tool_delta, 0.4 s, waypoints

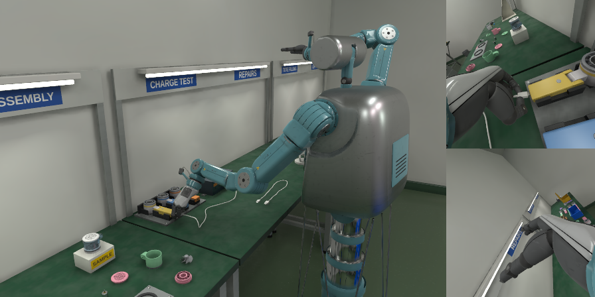R 317 -26 1694, -83 -4 56, 56 0 83, 96, tips 15 -12 123, 21 106 124, 4 106 125. L -201 634 1255, -26 95 18, 36 -8 93, 0, tips 14 -37 104, 19 -57 107, 7 -44 63. Base. Camera 656, -1 26 96, 100 2 0

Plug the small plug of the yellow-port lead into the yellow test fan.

R499500501500500500500 L507505502499506491500t507479486i505523483m500500500 B500500500
